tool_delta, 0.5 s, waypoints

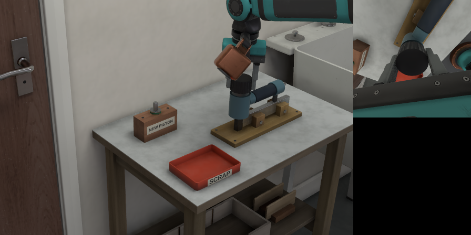R 182 695 1412, 0 100 0, 99 0 -11, 55. Camera 854, 1 49 87, 100 -1 0

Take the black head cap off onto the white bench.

R500500500500499430490
